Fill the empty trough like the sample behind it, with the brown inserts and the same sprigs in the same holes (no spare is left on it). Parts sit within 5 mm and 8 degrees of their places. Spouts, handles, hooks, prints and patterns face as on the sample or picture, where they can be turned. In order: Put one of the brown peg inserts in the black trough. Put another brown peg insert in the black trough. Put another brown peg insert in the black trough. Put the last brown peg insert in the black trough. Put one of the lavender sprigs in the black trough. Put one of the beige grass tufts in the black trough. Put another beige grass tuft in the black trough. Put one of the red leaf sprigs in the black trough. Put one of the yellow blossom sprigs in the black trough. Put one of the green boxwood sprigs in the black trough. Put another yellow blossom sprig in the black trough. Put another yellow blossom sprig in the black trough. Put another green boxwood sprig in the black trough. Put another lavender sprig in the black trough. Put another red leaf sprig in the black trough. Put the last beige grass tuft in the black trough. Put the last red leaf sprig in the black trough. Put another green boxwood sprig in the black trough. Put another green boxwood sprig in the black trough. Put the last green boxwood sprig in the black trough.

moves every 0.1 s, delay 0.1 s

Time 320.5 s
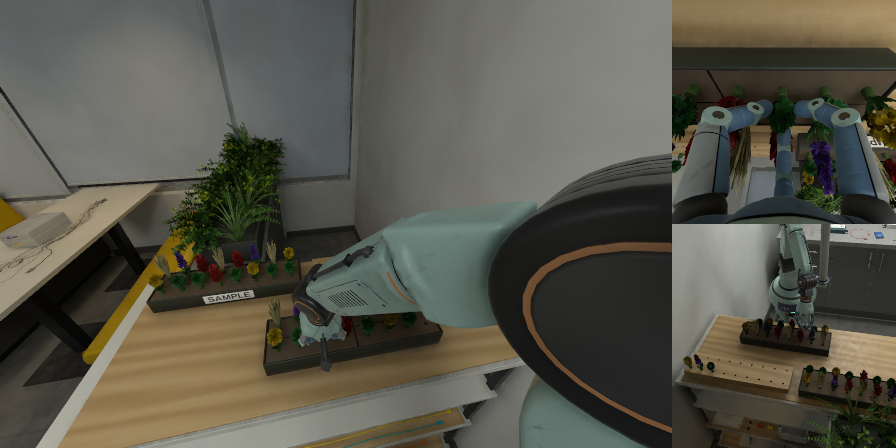C533 R490636333495595531406485531029t500477645i518511645m480511645e535518266

Rt500496500i503501500m497502500
Rt500496500i504502500m497502500
hold
Rm498501500
hold
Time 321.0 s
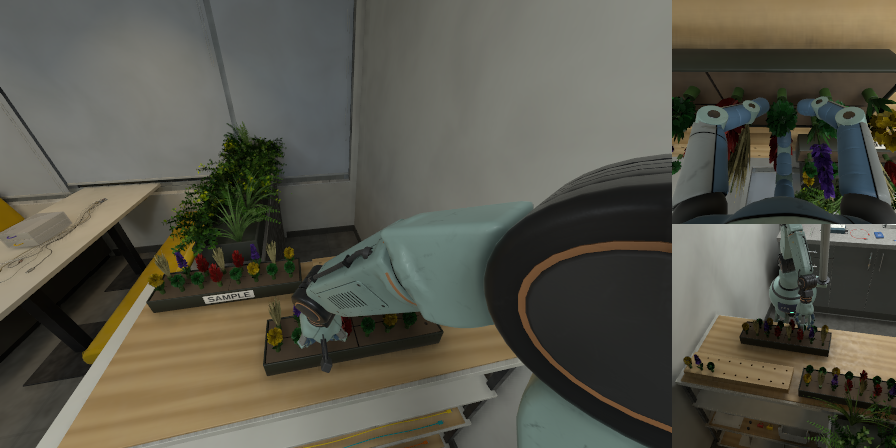C533 R490637333495595530406485531037t500472645i522513645m477513645e535518266

Rm498501500
hold
Rm498501501
hold
hold
R500491501
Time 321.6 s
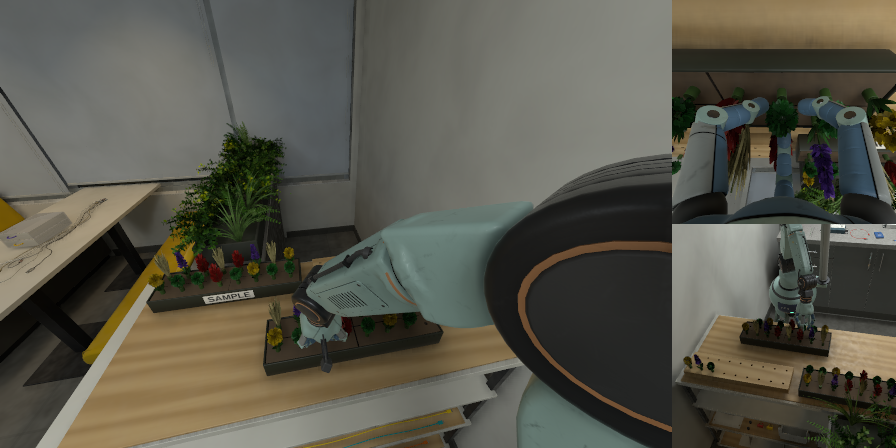C533 R490637333495595530406485531039t500472646i523514645m475514646e535518266

R500480501
R501467501
R503458503t500498500i504502501m498501500
R508454510t500497500i505502501
R515458518500499500500t500497501m497501501
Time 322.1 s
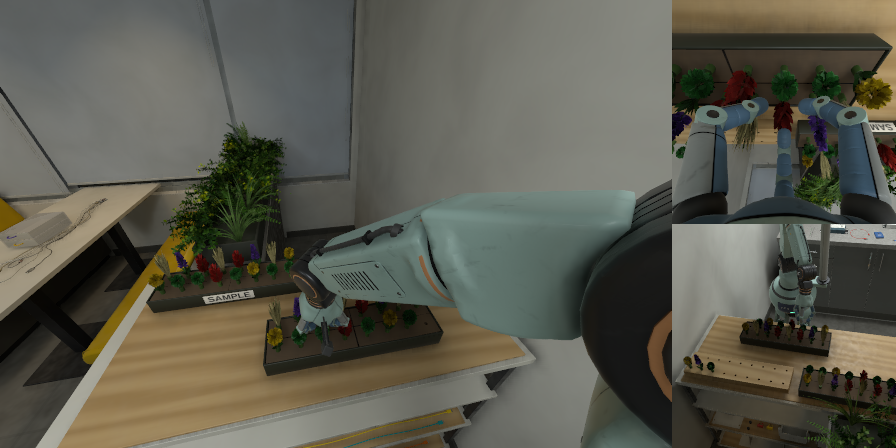C533 R491621334495595530406485531042t500470646i524515645m474515646e541515260

R523469527501498500500t500498501i503501501
R529481535502498500500t500498501i502501501
R532494539502498500500m499501500
R533503540502498500500
R534507540502498500500
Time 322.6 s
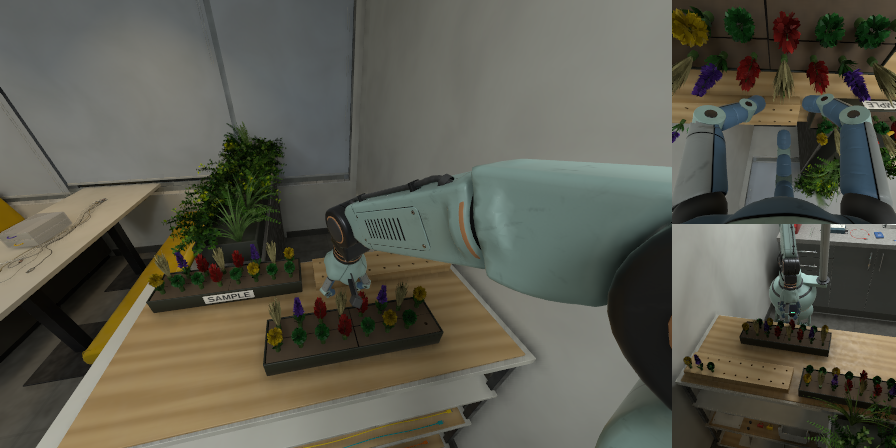C533 R505610351493594532405484527049t500467647i528516647m472516647e544515259

R534507540502498501500
R534508540502498501500
R533508539502498500500
R533508539502498500500
R533508540503498500500
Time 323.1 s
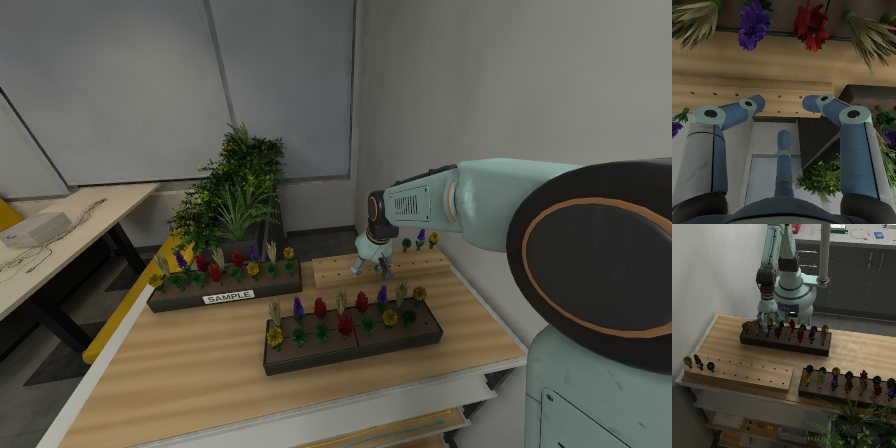C533 R523614373491594534404482523050t500467647i528516647m471517647e544519272

R533508540503498500500
R533508539502498500500
R533508539502498500500
R533508540503498501500
R533508540503498501500
